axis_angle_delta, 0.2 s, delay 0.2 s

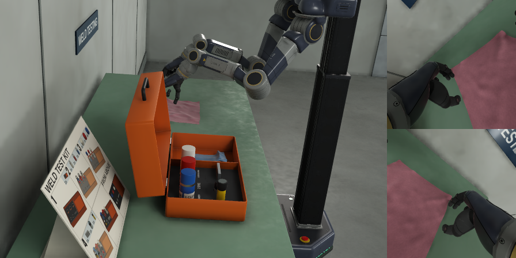R 602 -110 89, 1 0 -100, 100 -5 1, 53, tips 15 13 125, 24 81 126, 6 81 125, -10 40 66, -22 39 59. L 613 122 89, 1 0 -100, -100 5 -1, 52, tips 15 -13 124, 23 -80 125, 7 -80 126, -10 -40 66, -21 -39 60. Base. Camera 555 2125 837, -3 -92 -40, -100 0 7

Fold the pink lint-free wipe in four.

right position: -0.8 0.0 -0.2; rotation: 0.26 0.97 0.01 0.9; gripper: 5.2; thumb: 0.0 0.0 0.0; index: 0.0 0.0 0.0; middle: 0.0 0.1 0.0; ring: 0.0 0.0 0.0; little: 0.0 0.0 0.0
left position: -0.7 0.0 -0.1; rotation: 0.30 0.95 0.02 0.9; thumb: 0.0 0.0 0.0; index: 0.1 0.0 0.0; middle: 0.0 0.0 0.0; ring: 0.0 0.0 0.0; little: 0.0 0.0 -0.1
base: 0.0 0.0 0.0
